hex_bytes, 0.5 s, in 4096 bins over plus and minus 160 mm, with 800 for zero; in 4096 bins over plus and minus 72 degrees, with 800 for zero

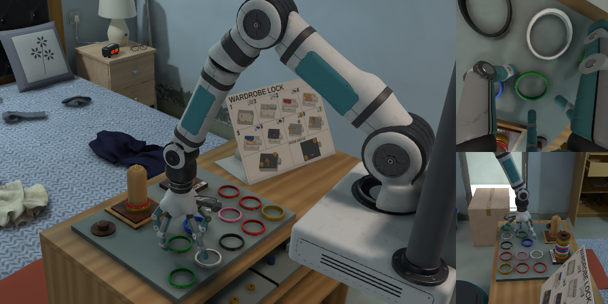R -82 858 1142, 0 100 0, -96 0 -29, 91, tips 0 -54 146, 112 -37 129, 32 43 147, -32 43 147, -112 -37 129. Base. Camera 908, 2 47 88, 100 -5 0

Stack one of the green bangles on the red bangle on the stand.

7F78028C580080080094F80087E7F48008008007B179D7F38417A57F4800800800800800800
